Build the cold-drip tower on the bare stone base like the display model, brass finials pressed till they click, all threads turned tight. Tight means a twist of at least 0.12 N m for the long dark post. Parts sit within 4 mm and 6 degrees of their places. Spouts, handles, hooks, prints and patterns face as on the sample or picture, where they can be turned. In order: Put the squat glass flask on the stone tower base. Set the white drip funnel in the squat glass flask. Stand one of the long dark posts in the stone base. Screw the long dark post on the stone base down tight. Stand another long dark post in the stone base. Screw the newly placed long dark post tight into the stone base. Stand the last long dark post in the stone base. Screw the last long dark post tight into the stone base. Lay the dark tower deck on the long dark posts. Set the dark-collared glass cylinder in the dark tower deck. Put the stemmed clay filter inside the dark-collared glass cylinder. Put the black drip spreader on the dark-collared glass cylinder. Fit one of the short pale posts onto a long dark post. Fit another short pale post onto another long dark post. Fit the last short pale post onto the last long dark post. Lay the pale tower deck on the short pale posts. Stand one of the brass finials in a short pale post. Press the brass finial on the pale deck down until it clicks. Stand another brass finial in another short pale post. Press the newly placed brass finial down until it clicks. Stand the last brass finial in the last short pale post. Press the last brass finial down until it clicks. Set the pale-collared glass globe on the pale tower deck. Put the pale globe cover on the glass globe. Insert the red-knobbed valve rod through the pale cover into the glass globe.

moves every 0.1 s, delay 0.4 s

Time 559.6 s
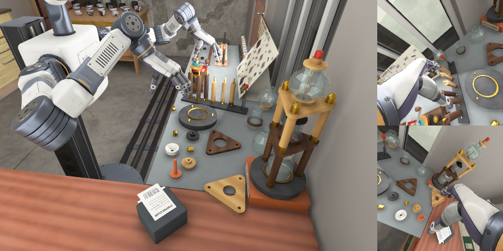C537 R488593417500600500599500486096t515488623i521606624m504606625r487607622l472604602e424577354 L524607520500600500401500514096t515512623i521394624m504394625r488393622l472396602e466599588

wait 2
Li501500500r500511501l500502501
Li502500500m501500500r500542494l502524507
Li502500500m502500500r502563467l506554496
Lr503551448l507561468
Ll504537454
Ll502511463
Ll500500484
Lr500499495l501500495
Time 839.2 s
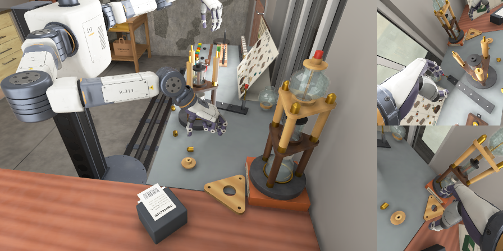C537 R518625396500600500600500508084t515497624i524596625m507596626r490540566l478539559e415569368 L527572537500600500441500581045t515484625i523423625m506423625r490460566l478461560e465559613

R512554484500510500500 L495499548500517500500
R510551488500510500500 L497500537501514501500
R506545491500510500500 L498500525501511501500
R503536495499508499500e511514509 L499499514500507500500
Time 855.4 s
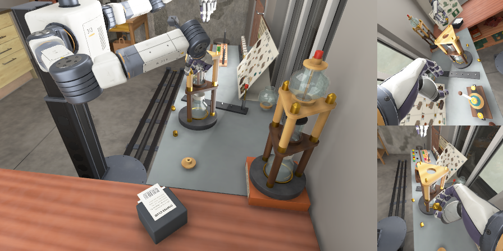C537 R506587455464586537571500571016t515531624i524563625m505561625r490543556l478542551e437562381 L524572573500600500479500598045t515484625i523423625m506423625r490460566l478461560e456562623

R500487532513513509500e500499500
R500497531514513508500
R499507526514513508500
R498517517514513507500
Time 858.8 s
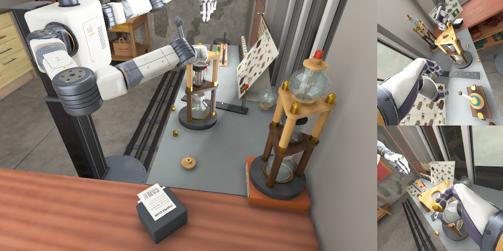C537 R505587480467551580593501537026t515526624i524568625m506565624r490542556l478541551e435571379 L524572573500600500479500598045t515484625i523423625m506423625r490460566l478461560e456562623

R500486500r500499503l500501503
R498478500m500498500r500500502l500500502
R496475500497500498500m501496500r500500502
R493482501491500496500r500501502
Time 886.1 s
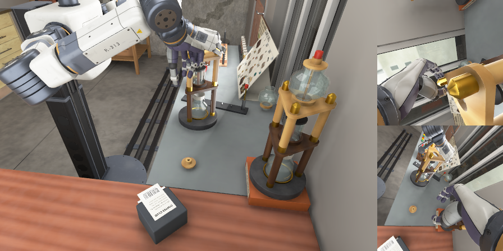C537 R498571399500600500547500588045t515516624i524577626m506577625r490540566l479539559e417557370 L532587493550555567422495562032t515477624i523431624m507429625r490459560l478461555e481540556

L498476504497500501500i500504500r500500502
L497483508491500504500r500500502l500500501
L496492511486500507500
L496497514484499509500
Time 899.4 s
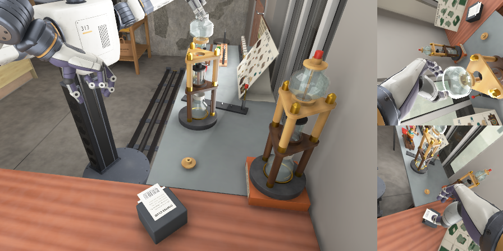C537 R444572377500600500580500560045t515516624i524577626m506577625r490540566l479539559e358557385 L515555496557582507488500599048t514486625i524423626m507424625r490457556l478458551e498539594

hold
hold
L500500500
L500502500
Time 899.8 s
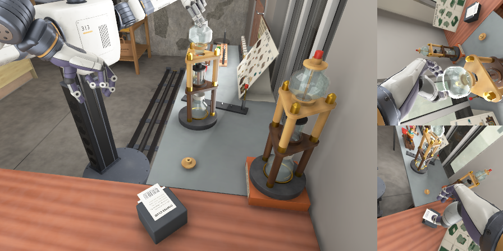C537 R444572377500600500580500560045t515516624i524577626m506577625r490540566l479539559e358557385 L515558496557582507488500599048t514487624i524423625m506424625r490457556l478458551e498540594

L499504499
L499505499
L499505499t502479497
L500505499
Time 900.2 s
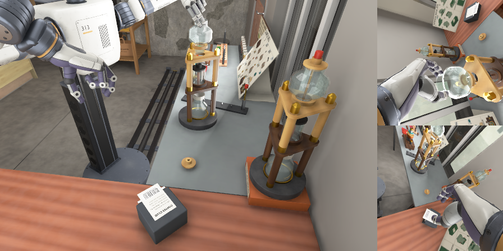C537 R444572377500600500580500560045t515516624i524577626m506577625r490540566l479539559e358557385 L515558496557582507488500599048t514487624i524423625m506424625r490457556l478458551e498541594

L500505500
L499505500
L499505501
L499505501
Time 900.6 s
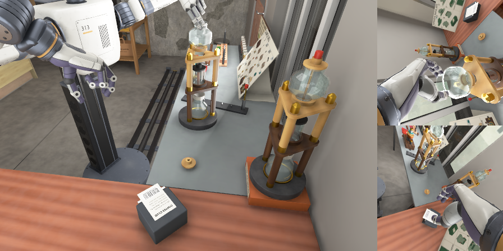C537 R444572377500600500580500560045t515516624i524577626m506577625r490540566l479539559e358557385 L515561495557582507488500599048t515487624i524423625m506424625r490457556l478458551e498541594

L499506501499500500500
L499506500
L499505501
L500503501
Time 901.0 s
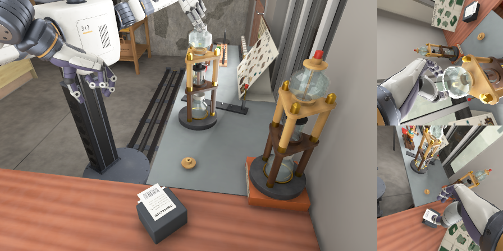C537 R444572377500600500580500560045t515516624i524577626m506577625r490540566l479539559e358557385 L515563496557582507488500599048t515487624i524423625m506424625r490457556l478458551e499543595

L500502500
hold
hold
hold
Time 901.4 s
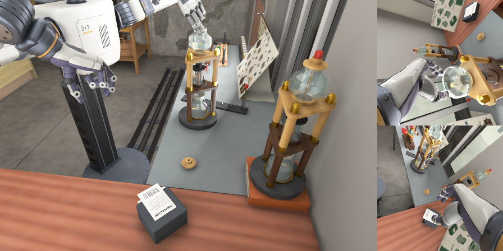C537 R444572377500600500580500560045t515516624i524577626m506577625r490540566l479539559e358557385 L515565496557582506488501599048t515487624i524423625m506424625r490457556l478458551e499544596

R504506503t500503500i500498500m500499500 Lt501490499i500505499m500505499
R509513506t500510499i499495499m500495499r500500498l500500499 Lt501500500i500500501m500501500
R518524511t500504500i500498500m500498500r500499500l500499500 Lt500502500i500498500m500498500
R525533516t501511498i499494499m500494499r500500498l500500499 Lt500504500i500496500m500496500
R531539520t500497500i500501500m500500501r500500501l500500501 Lt500507500i500490500m500489500r500501502l500501501
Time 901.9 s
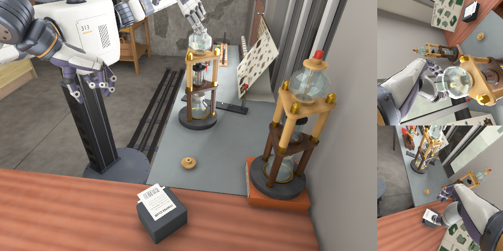C537 R444572377500600500580500560045t515517624i524577626m506577625r490540566l479539559e358557385 L515565496557582506488501599048t514487624i524423625m506424625r490457556l478458551e499544596

R533541522i500501500m500501500 Lr500501504l501502505
R533541523e519510500 L500501500t501502500i500495500m500494500l500501503
R533542523e519509501 L500499500r500501506l501502503
R533541522 L500493500l501502503
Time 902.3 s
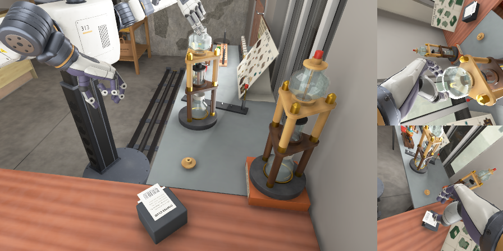C537 R452582382500600500580500560031t516526624i523572625m506572625r490540565l479539558e362561384 L515566496557582506488501599055t514490624i524420625m506421625r490457556l478458551e499544596

R534542522 L500485500t500499500r500501505e498491498
R533542522 L501477501500501500500r500500502l500500502
R532542521 L502475503499502502500t500494500i500505500m500506500r500500502l500499502
R531543521 L509480512499503506500i500510500m500510500
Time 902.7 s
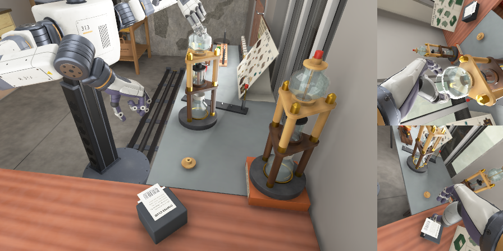C537 R465599391500600500580500560039t515520624i523574625m506574625r490540566l478539559e371566384 L515566496557582506488501599066t515494624i524413626m506413625r490459562l479461556e499544596

R532543521 L519488522499505509500t500495500i500505500m500505500
R532544522 L530498535500507511500t500496500i500505500m500505500
R532544522 L536506543500507512500t500496500
R530545520e531520515 L538510546500507513500t500496500
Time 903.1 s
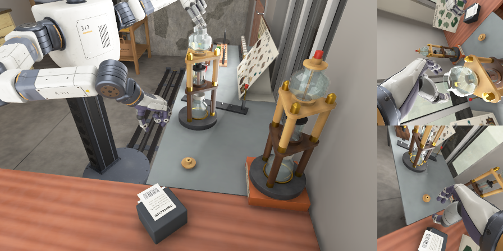C537 R480618400500600500580500560039t515520624i523574625m506574625r490540566l478539560e382572386 L516556497554584504490501600057t515490624i524418626m506418625r490460566l479461559e497541597

R528547519e531521517 L537512545500507512500i500502500
R525549516e528521518 L537514544500507511500t500492499i500505499m500505499r500500498l500500499
R522549515 L537515544501507511500t500497500i500502500m500502500r500500499l500501500
R516544510 L537515543501507512500t500501500i500499500m500499500r499500500l500500501e499505503
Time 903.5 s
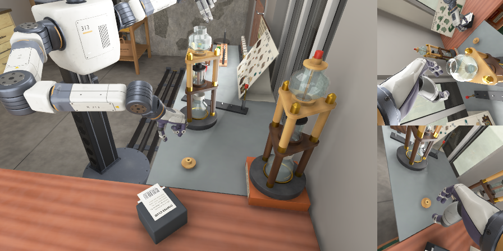C537 R493636409500600500580500560039t515520624i523574625m506574625r490540566l478539560e395581392 L528557513540592500500500600047t515485624i524423626m506423625r490460566l479461559e494549607

R510539507 L537516543502507512500l500500501e502503498
R505528503 L537516543502506511500r500500501e507500491
R501517501 L535515542503507511500e510498484
R500508500 L532513538503506511500
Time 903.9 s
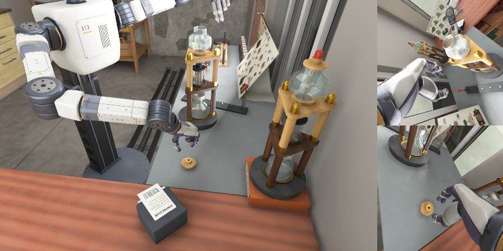C537 R502655415500600500580500560039t515520624i523574625m506574625r490540566l478539560e405590399 L543563530524597497510501600041t515481624i524425625m506425625r490460565l479461559e492554612

L527510531502506509500
L520508521502504507500
L512504513502503505500
L505502506
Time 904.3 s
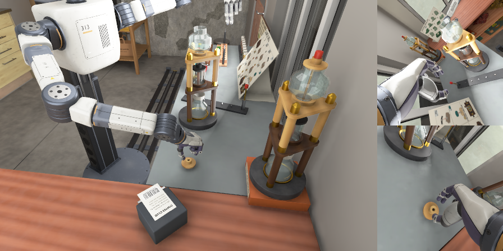C537 R503663416500600500580500560039t515520624i523574625m506574625r490540566l478539560e407594402 L555569546510599498518501598045t515483624i524424625m506423625r490460566l478461560e496554606

hold
L500500500
R500500500
hold
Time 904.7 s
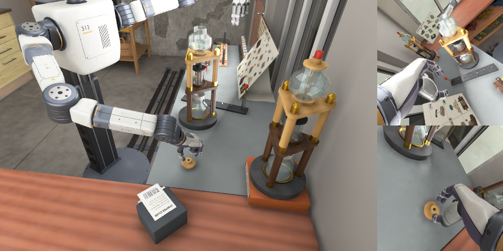C537 R503664416500600500580500560039t515520624i523574625m506574625r490540566l478539560e407594402 L562572554500600499523501597045t515483624i524423625m506423625r490460566l478461560e500552599

R500504500
R500509500
R500513500t500504500i500496500m500496500
R500514500
R500512500t500504500i500496500m500496500
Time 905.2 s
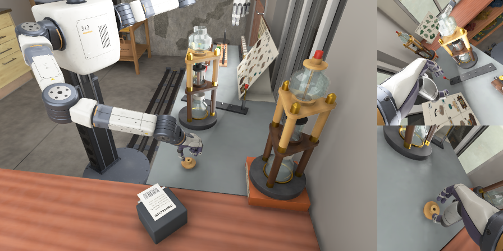C537 R503664415500600500580500560039t515520624i523574625m506574625r490540566l478539560e407595402 L562572554500600500523500597045t515483624i524423625m506423625r490460566l478461560e500552599

Rt500503500i500496500m500496500
R500501500t500503500i500496500m500496500
Rt500503500i500496500m500496500
Rt500503500i500496500m500496500
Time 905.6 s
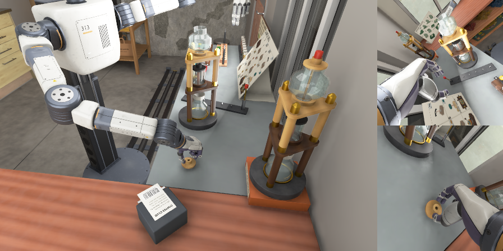C537 R503669415500600500580500560032t515523624i523570625m506571625r490540566l478539560e408598404 L562572554500600500523500597045t515483624i524423625m506423625r490460566l478461560e500552599

Rt500503500i500496500m500496500
Rt500503500i500496500m500496500
Rt500498500i500496500m500496500
Ri500501500m500496500
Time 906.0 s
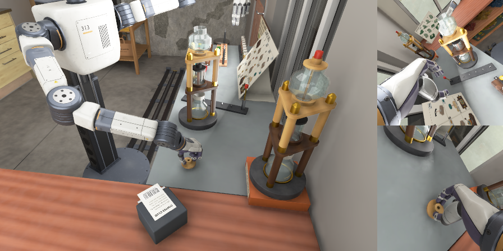C537 R503670416500600500580500560024t515527624i523566625m506566625r490540566l478539560e408598404 L562572554500600500523500597045t515483624i524423625m506423625r490460566l478461560e500552599

Rm500495500
Rm500495500
Rt500504500i500498500m500500499
Rt500509498i500495499m500500498r500500498l501500498
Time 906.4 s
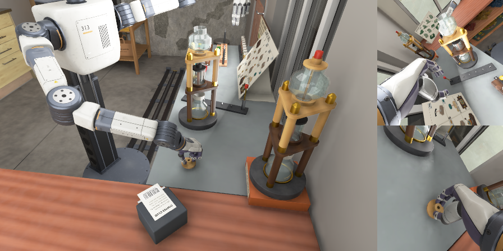C537 R503670416500600500580500560020t515526624i524562625m506562625r490540566l478539560e408598404 L562572554500600500523500597045t515483624i524423625m506423625r490460566l478461560e500552599

Rt500507499i500496499m500500499r500500497
Rm500497499l501500497
Rt500505499i499497499m500496499r500500497
Rt500507499i499496500m500495499r500500497l500500498
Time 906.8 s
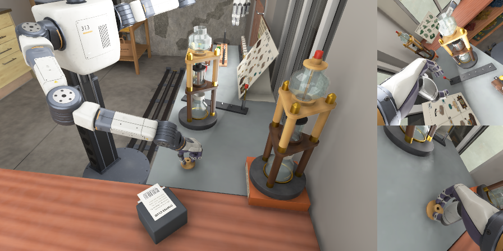C537 R503670416500600500580500560019t516527624i524562625m506560625r490540566l479539559e408598404 L562572554500600500523500597045t515483624i524423625m506423625r490460566l478461560e500552599

R500496500i499496499r500500497l500500498
R500489500t500508498r500500497l500500498
R501476501m500496498r500500497l500501498
R501461503
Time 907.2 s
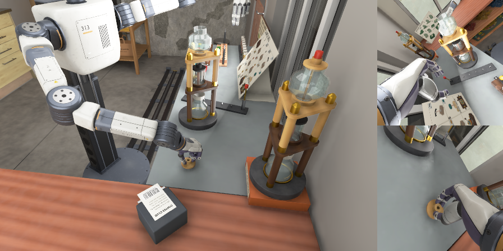C537 R503670415500600500580500560018t515527624i524562625m506560625r490540562l479539556e408598404 L562572554500600500523500597045t515483624i524423625m506423625r490460566l478461560e500552599

R501449506e497472487
R501443509r500501499l500501498e496468487
R502442513e498467490
R502443516
